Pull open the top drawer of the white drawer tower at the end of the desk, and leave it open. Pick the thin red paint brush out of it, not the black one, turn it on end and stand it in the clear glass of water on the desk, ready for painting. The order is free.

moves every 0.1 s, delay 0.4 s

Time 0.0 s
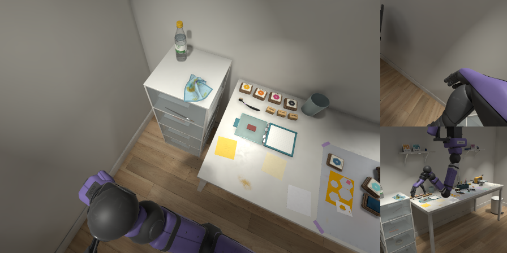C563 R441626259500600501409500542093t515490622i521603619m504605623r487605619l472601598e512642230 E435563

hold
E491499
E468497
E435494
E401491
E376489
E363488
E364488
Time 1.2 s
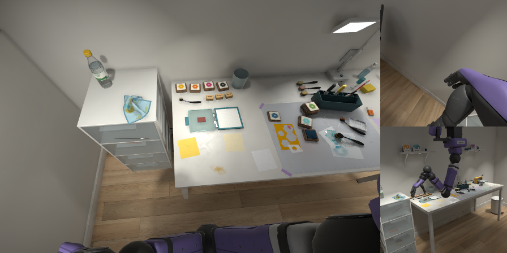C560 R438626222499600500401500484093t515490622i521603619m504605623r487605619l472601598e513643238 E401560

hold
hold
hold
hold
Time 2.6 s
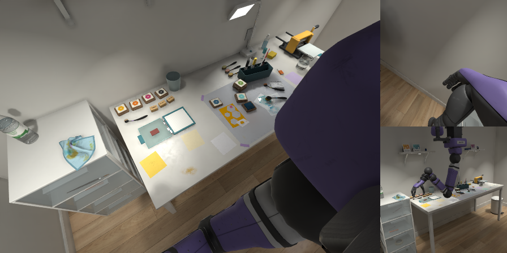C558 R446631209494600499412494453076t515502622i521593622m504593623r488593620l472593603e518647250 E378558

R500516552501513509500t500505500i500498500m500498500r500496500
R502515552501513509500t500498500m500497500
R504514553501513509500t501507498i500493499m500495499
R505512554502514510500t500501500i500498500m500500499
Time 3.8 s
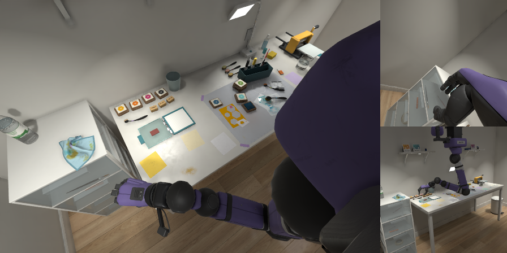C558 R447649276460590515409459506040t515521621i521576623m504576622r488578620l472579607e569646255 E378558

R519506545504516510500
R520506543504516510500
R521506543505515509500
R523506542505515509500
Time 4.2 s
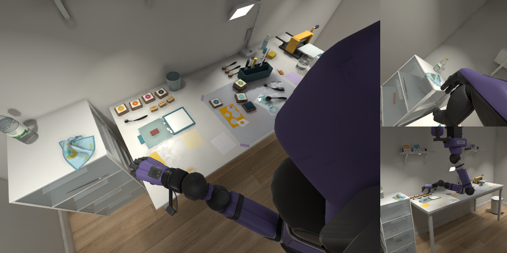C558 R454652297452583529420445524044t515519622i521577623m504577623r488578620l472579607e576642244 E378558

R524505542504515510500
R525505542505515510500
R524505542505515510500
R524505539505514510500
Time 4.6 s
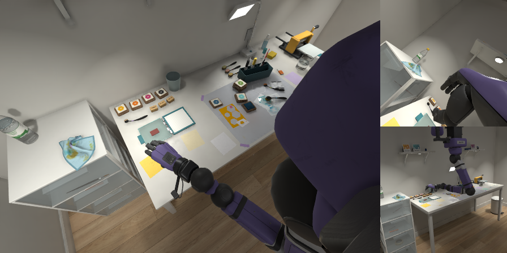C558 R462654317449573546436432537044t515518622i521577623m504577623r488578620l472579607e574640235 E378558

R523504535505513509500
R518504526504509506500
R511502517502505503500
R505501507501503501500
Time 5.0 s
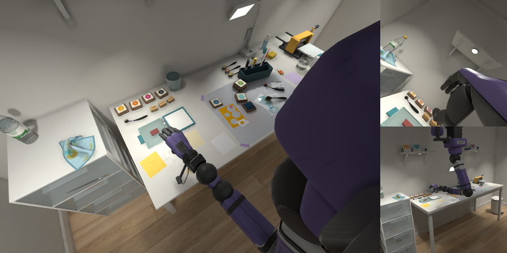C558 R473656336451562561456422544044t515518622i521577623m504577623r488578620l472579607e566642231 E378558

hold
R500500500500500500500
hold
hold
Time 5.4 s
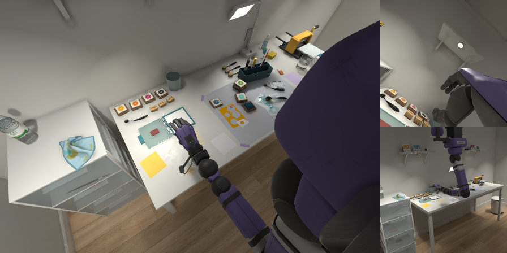C558 R481657348454553571470416545044t515518622i521577623m504577623r488578620l472579607e560643231 E378558

hold
B504500500
B512500500
B521500500
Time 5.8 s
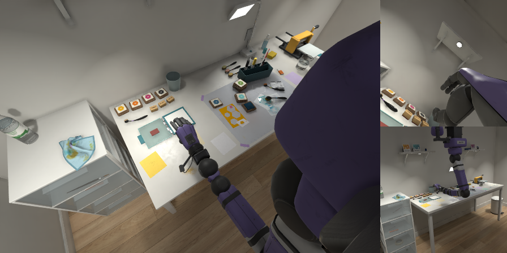C558 R481657348454553572471415544044t515518622i521577623m504577623r488578620l472579607e560644232 E378558

B529500500
B536500500
B543500500
B550500500
B556500500
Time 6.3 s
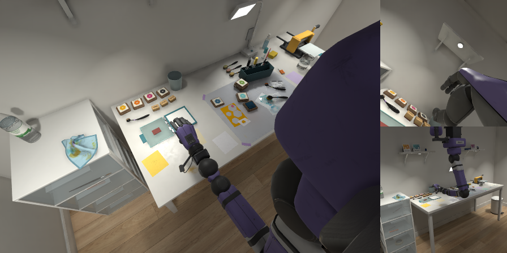C558 R481657348454553572471415544044t515518622i521577623m504577623r488578620l472579607e560644232 E378558

B560501500
B564501500
B567500500
R499500500 B570500500
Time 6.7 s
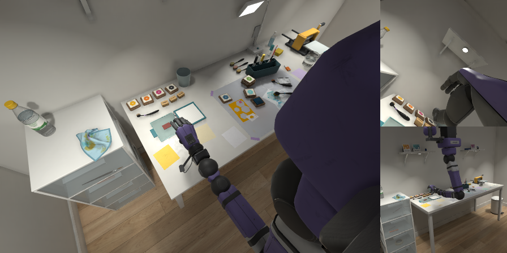C558 R481657348454553571471415544044t515518622i521577623m504577623r488578620l472579607e560644232 E378558

B571500499
B571500499
B569500500
B567500500
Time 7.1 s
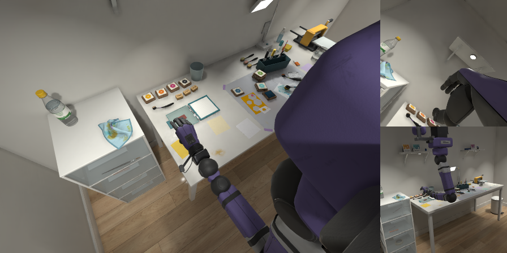C558 R481657348454553571471415544044t515518622i521577623m504577623r488578620l472579607e560644232 E378558

B564501500
B561501500
B556500500
B550500500
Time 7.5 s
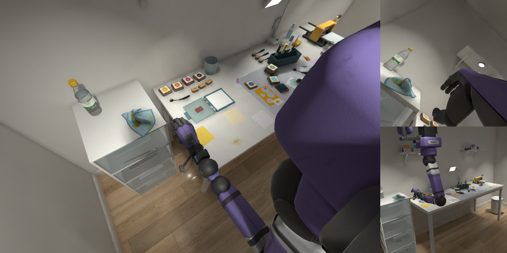C558 R481657348454553571471415544044t515518622i521577623m504577623r488578620l472579607e560644232 E378558

B543500500
B536500500
B529500500
B521500500
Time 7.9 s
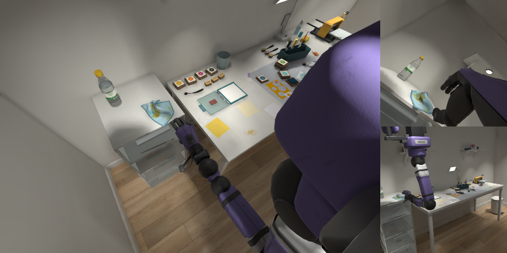C558 R481657348454553572471415544044t515518622i521577623m504577623r488578620l472579607e560644232 E378558

B513500500
hold
hold
hold
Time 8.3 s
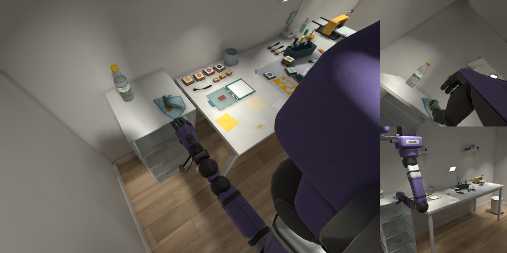C558 R481657348454553572471415544044t515518622i521577623m504577623r488578620l472579607e560644232 E378558

hold
hold
R500501500
R499504501502500501500
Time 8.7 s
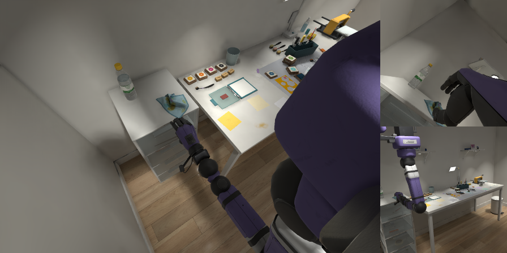C558 R481657348455553572471415544044t515518622i521577623m504577623r488578620l472579607e560644232 E378558

R499510502504500503500
R498519504508500505500
R496527506511500507500
R495533508513500508500
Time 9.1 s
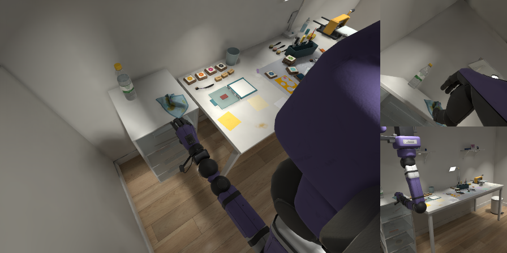C558 R481657348454553572471415544044t515518622i521577623m504577623r488578620l472579607e560644232 E378558

R494536508514500509500
R494534510513500509500
R492531513512500508500
R491522515509500505500
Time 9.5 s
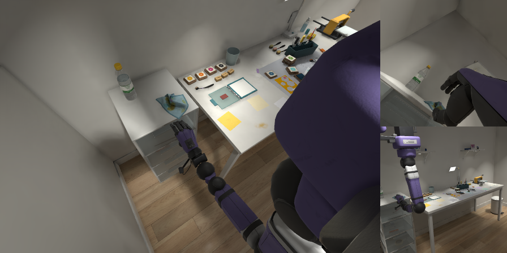C558 R480666351450539578479408532044t515518622i521577623m504577623r488578620l472579607e557645236 E378558

R489512516504500502500
R490506515501500501500
R491503513
R494501510
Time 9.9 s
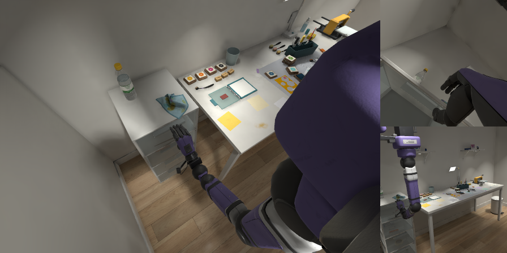C558 R476679356447517583491401514044t515518622i521577623m504577623r488578620l472579607e547650252 E378558

R497501506
R498501503
hold
hold
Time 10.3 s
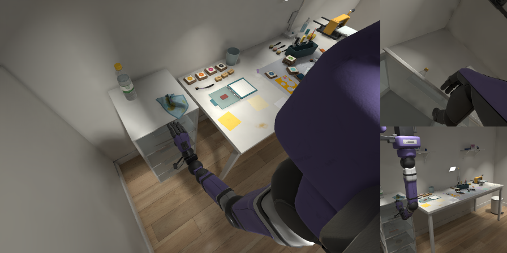C558 R472681362447513584493401511044t515518622i521577623m504577623r488578620l472579607e540650263 E378558

Rt500504500i500497500m500496500r500496500l500497501
Rt500506500i500495500m500495500r500494500l500495501
Rm500498500
Rt500505499i500496500m500500499r500494500l500494500
Rt500505499i500497500r500494500
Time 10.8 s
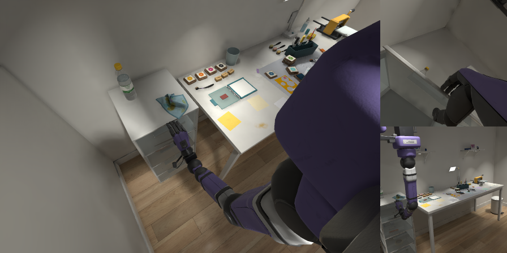C558 R472681363447514584493401512044t515518622i521577623m504577623r488578620l472579607e539650265 E378558

Rt500504500i500497500r500494500l500495500
Rt500503500i500497500m500500501r500494500l500493500
Rt500503500i500496500m500501500r500494500
R500500500t500504500r500494500l500494500
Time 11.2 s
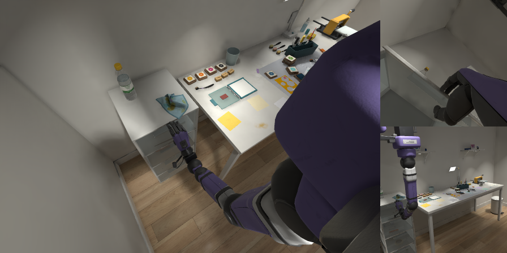C558 R472681363447514584493401511035t515524622i521572623m504576623r488571620l472574608e539650265 E378558

Ri500496500r500494500l501495500
Rt500499500i500496500r500499499
Ri500496500l500496500
Ri500496500l500496500
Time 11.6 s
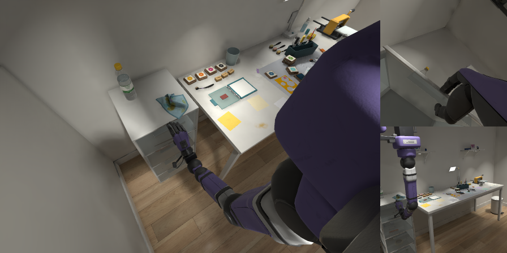C558 R472681363447514584493401512030t515528622i521568623m504577623r488564620l472566608e539650265 E378558

Ri500498500l500495500
Rt501512497i500495499m500498500r500503500l500507500
Rt502523492i499489497m500494499
Rt504531486i499483495m500491498
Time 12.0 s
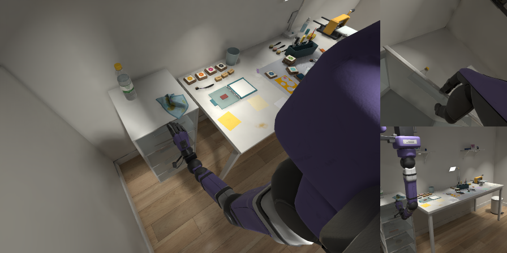C558 R472681363447514584493401512028t515528622i521564623m504578623r487563620l473561608e539650265 E378558

R502500497t503528487i499482494r500499499
R505500492m500490498r500495499
R512499482t503527488i499482494
R517499473i499481494m500497499
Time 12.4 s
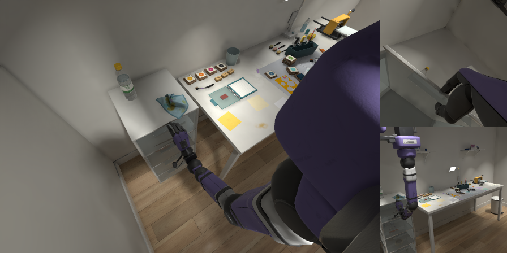C558 R472681363447514584493401512025t515530621i521563623m504577623r487565620l472564608e539650265 E378558

R523499464r500499500
R526499459
R529499454
R530499454e524490458
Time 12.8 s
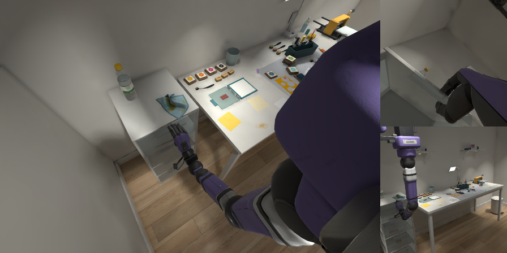C558 R473681360447513584493401511019t515532621i521562623m504568621r487563619l472567608e541650262 E378558

R529499454
R529499454
R530499454
R529499454
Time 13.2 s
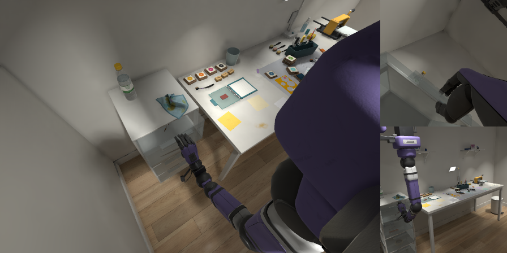C558 R484681344447514584493401511019t515532621i521563623m504568620r487564619l472567608e551649247 E378558

R529498455
R528498457
R524499463
R519499470r501500500
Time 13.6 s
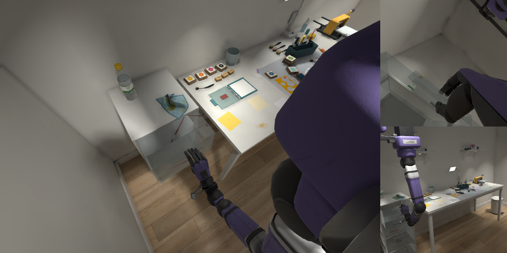C558 R497681324447513584493401511019t515532621i521562623m504568620r487564619l472567608e560643231 E378558

R513499480
R509499487
R504498494
hold
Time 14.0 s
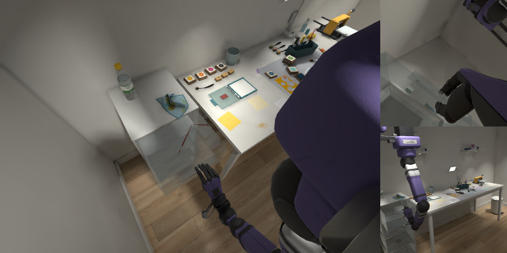C558 R508681306447513584493401511019t515531621i521562623m504568620r487563619l472567608e567637220 E378558

hold
hold
Rt501516494i500491497
Rt500502500i500499500
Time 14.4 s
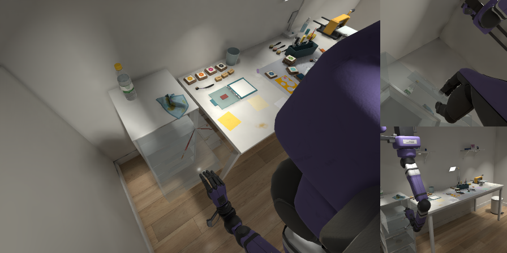C558 R512681300447513584493401511019t515531621i521562622m504568620r488564619l472567608e569634217 E378558

Rt500499500i500502500m500501500r500502500l500502500
Rt500499499i500503500m500503500r500503500l500503500
Rt500499499i500505500m500505500r500505500l501505500
R500501500t500493499i500510500m500509501r500510500l501509499
Rt500491500i500511501m500508502r500510500l501509499
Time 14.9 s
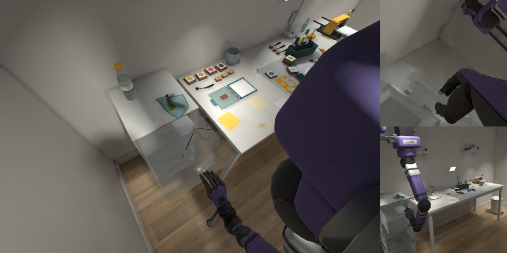C558 R512681300447513584493401511020t515529622i521561622m504568620r488563619l472567608e569634217 E378558

Rm500505502l500508499
Rt500497500i500505500m500500501l499503500
Rm500497501
R501500499t500501500l499499500
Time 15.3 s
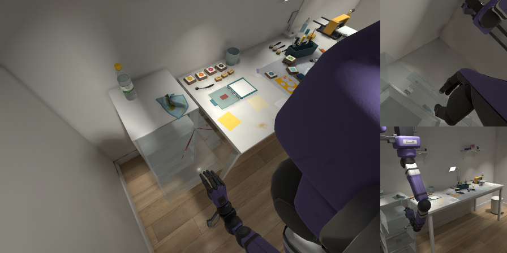C558 R512681300447513584493401511030t515525621i521567623m504574621r488569619l473573608e569634217 E378558

R503500496m500499500
R506499491
R509499485
R510500483500500499500l500499500
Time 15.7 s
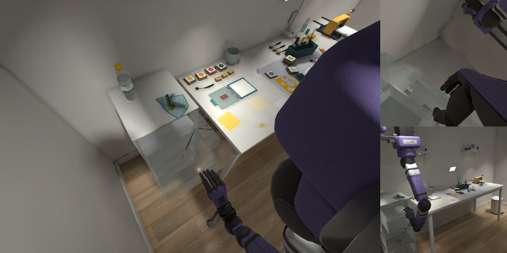C558 R512681300447514584493401512043t515519621i521576623m504577623r488576619l473579607e569634217 E378558

R509500487l501498500
R505499493
hold
hold
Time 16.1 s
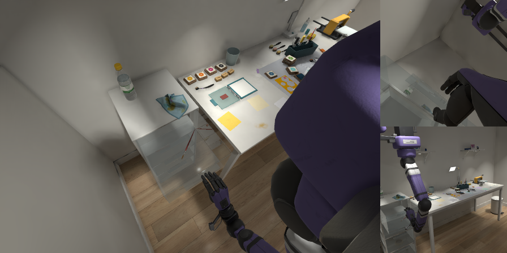C558 R515681296447514584493401512042t515519622i521576623m504576623r488576619l472579607e571632215 E378558

hold
hold
hold
Rt512504501i501510500m500504501r499501500
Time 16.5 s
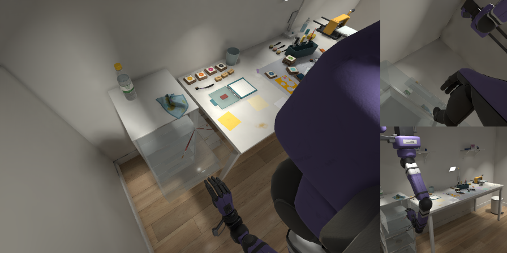C558 R517681292447514584492401512042t515519622i521576623m504576623r488576619l473577607e572630213 E378558

Rt539524495i502528496m500515502r499511500l499503500
Rt552546481i504550482m500548494r497531497l496511498
Rt541563464i505552472m500564479r497547488l491528489
Rt505566456m501552478r496553474l489537478
Rt489547465i502516486m501529479
Rt486523483
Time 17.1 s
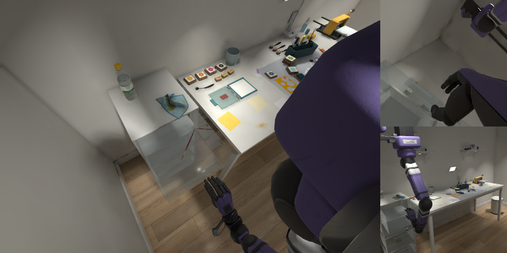C558 R517681292447514584492401512044t528524623i522586623m504581624r487579619l473577607e572630213 E378558

Rt490506498i500498502m500499501r499504495
Rt495493510i501490510m500462522r500484513l500495504
Rt491486516i503485513m500408514r504433523l504468518
Rt484480517i503481514m501393479r508397494l513430508
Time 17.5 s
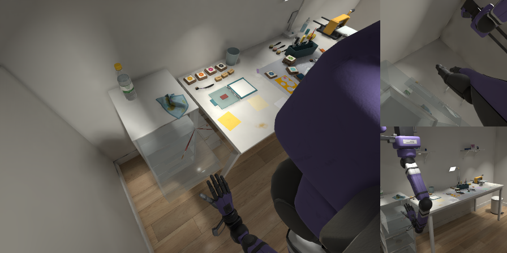C558 R517681292447514584492401512029t565597578i526637596m504644604r483635599l462613589e572630213 E378558

Rt480483512i502487509m501421456r508407467l518421481
Rt485489505i500490506m501464457r506446451l513442464
Rt491494501i499492504l508476472
Rm500497491l506496485
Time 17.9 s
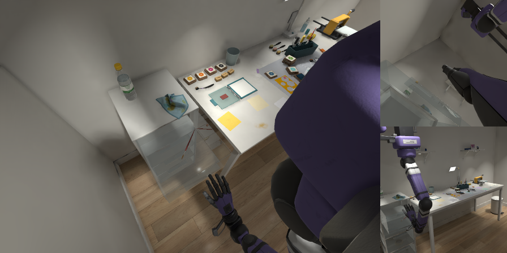C558 R517681292447514584492401512008t553597583i528630604m504610623r483621610l462609592e572630213 E378558

Rt499497502i500496502m500499496r500499497l501500495
R500496500t500498501r500500498l502500496e501495500
R500488500e501487500
R501480500e501480499
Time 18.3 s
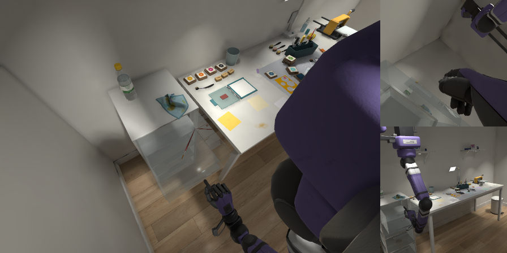C558 R517681292447514584492401512000t534581594i529614614m505530578r492527573l480529571e572630213 E378558

R500476500l501500499e502477498
R500476500e502477498
R500478500e501478499
R500482500e500480501
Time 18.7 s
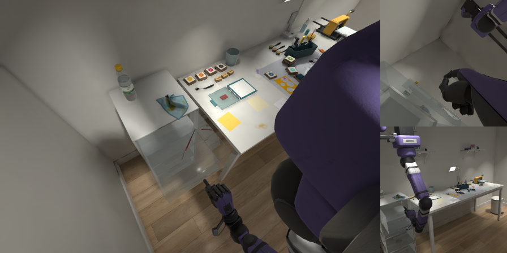C558 R517680292447514584492401512000t532578595i529610616m505529574r492526569l481529565e572630213 E378558

R500490500e498486504
R500497500
hold
hold
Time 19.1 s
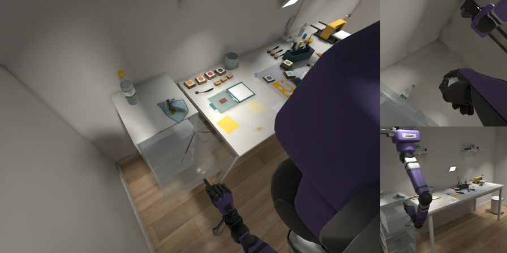C558 R517679292447514584492401512000t532578595i529610616m505529574r492526568l481529565e573629212 E378558

hold
R500500501499500500500
R499499505497500499500
R497498511495500499500
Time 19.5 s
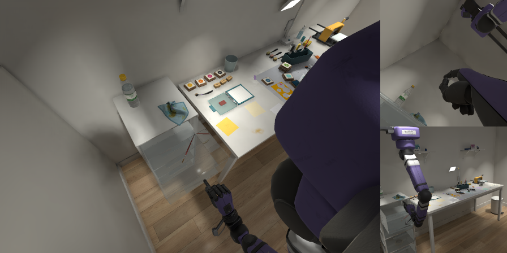C558 R517681292447514584492401512000t532578595i529610616m505529574r492526568l481529565e572631213 E378558

R495497521491501498500
R494496530486502497500
R494495535483502497500
R493495538482503497500
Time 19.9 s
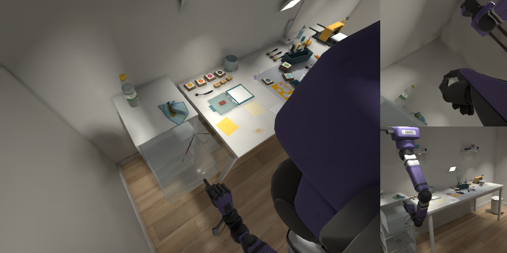C558 R517681293447516583491401514000t532578595i529610616m505529574r492526568l481529565e572630212 E378558

R492495540482504497500
R492496538481505497500
R493498536481505497500
R492501533481506497500
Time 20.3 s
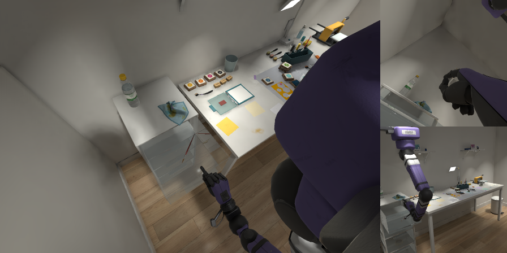C558 R514680305449533579488406532000t532578595i529610616m505529574r492526568l481529565e575628211 E378558

R491504532482507498500e498511516
R489507529482507498500e491514517
R490512527483507498500e495516526
R490516523483508498500
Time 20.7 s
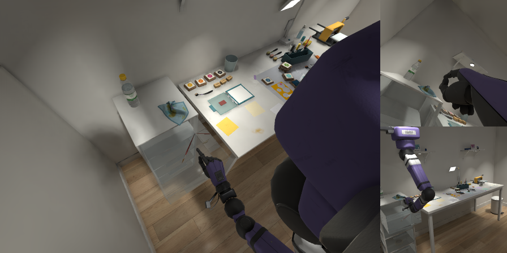C558 R511680321456556570487419557000t532578595i529610616m505529574r492526568l481529565e580628215 E378558

R490522520482508497500
R489525516482509497500
R489528513483509498500
R489530512484510498500
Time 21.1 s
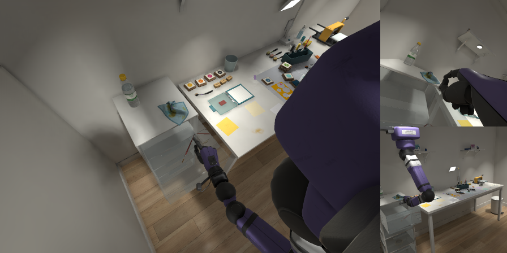C558 R507684333464574556492437578000t532578595i529610616m505529574r492526568l481529565e578634223 E378558

R489531510484510497500
R488530508484510497500
R488529506484510497500
R488527505484511497500
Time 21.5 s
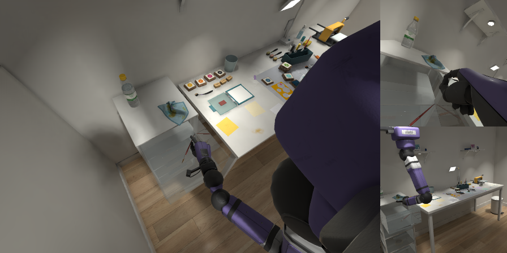C558 R502695339472588539501460592000t532578595i529610616m505529574r492526568l481529565e571642236 E378558

R489525504484511497500
R490525503484510496500
R492524503484510496500
R494522503485511496500
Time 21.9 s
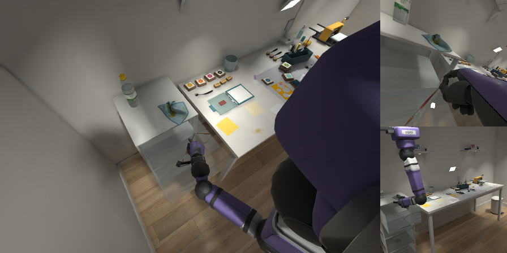C558 R497708342480596521515482597000t532578595i529610616m505529574r492526568l481529565e559648248 E378558

R497519502486511496500
R498516502487509496500
R499511501490506497500
R500506500494504498500
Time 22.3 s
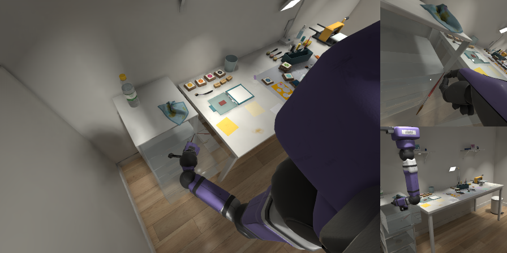C558 R493720343486599500530504595000t532578595i529610616m505529574r492526568l481529565e544650259 E378558

R501503500
hold
R500500500500500500500
R500500500
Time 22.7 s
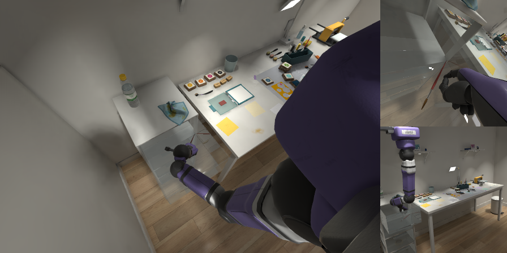C558 R492726343490598483543520588000t532578595i529610616m505529574r492526568l481529565e533650268 E378558

R500501500
R502504500
R503508499
R504514499500501500500
R504519499
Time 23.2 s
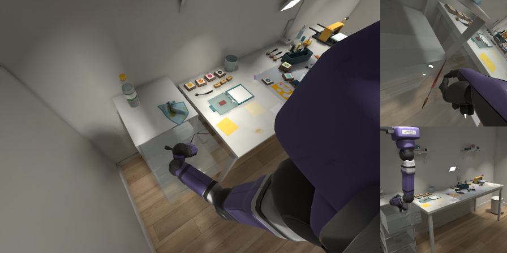C558 R492727343491598481545521587000t532578595i529610616m505529574r492526568l481529565e531649269 E378558

R503519500
R500517499501500501500
R492510499
R485504497500500500500
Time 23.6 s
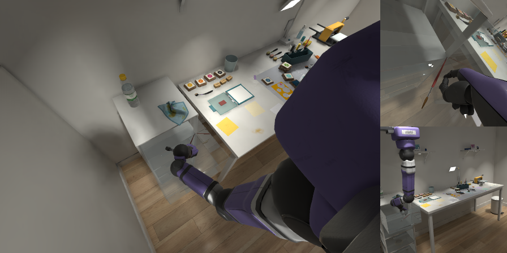C558 R493731343491598481545521587000t532578595i529610616m505529574r492526568l481529565e532650269 E378558

R480500497500499500500
R481499495500497500500
R483500493500494500500
R482500494500490500500
